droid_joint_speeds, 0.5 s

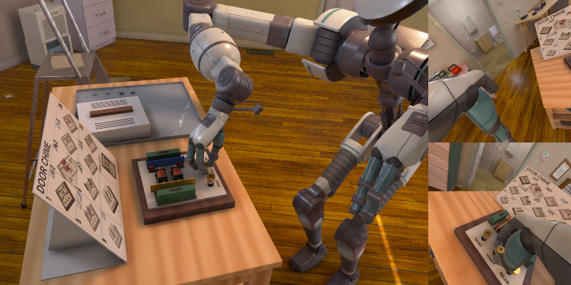R joints 135 60 -107 132 52 -71 79, 644 -181 64, 0 0 -100, 100 3 0, 13, tips 21 41 153, 33 74 154, 8 75 154. L joints 129 70 -66 129 76 -94 61, 617 291 295, 0 0 -100, -100 -9 0, 119, tips 22 14 152, 30 -130 154, 6 -130 154. Torso joints 315. Base. Camera 1180 470 732, -54 -62 -57, -78 63 5

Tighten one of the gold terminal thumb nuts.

[0.00, -0.53, 0.02, -0.25, 0.51, -1.11, 1.84, 1.00, 0.000, -0.006, 0.002, 0.001, 0.002, 0.001, 0.000, 0.000, 0.000, 0.01, 0.00, 0.01, 0.00, 0.01, -0.01, 0.00, 0.00, 0.000, 0.000, 0.000, 0.000, 0.000, 0.000, 0.000, 0.000, 0.000, -0.005, 0.000, 0.000, 0.000]
